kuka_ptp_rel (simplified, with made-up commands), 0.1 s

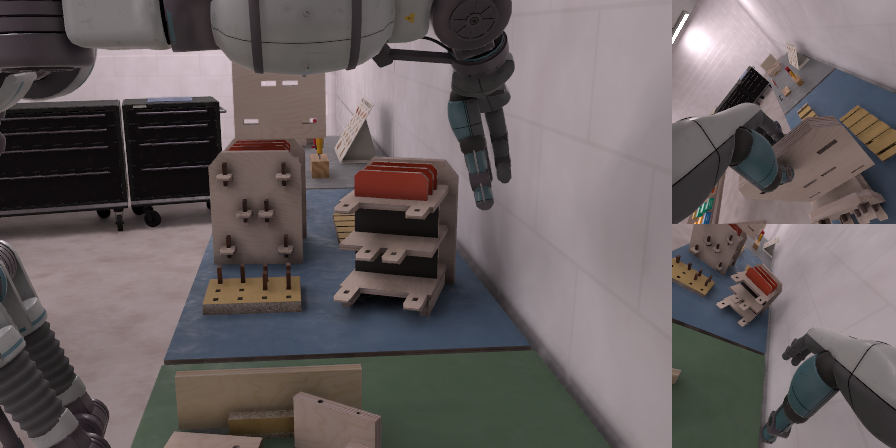R joints 112 60 -98 62 128 -68 -77, 804 -528 385, 20 -4 -98, 37 93 3, 112, tips 21 -8 153, 34 124 155, 9 124 154. L joints 162 48 -136 110 104 -116 126, 536 379 575, -21 1 -98, -1 -100 0, 19, tips 21 -39 153, 34 -78 154, 9 -78 154. Torso joints 542. Base. Camera 552 -1365 565, 7 96 -26, 100 -7 -1

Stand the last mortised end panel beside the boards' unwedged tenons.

R: GRIP(111.5)
L: PTP_REL {A1 0.01, A2 -0.03, A3 0.02, A4 0.03, A5 0.04, A6 -0.01, A7 0.05}
L: GRIP(3.8)
SET_base({forward 0.0, left -8.5, turn_left -0.03})
